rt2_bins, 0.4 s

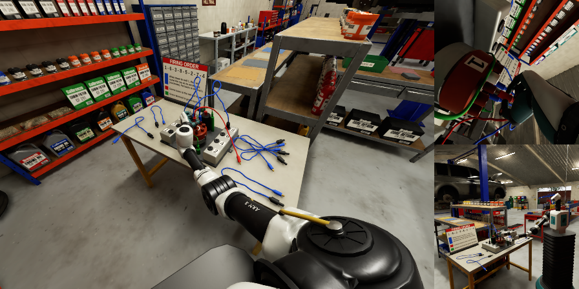R 750 -301 176, 42 -89 -19, 91 42 1, 5, tips 18 32 108, 18 57 107, 6 46 62, -10 43 56, -22 42 51. Base. Head -30 42. Camera 77 -45 652, 62 -37 -69, -50 -87 1

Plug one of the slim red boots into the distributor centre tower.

0 128 128 128 128 128 128 255 129 136 122 130 122 122 128 128 128 128 128 128 128 128 128 128 128 128 128 128
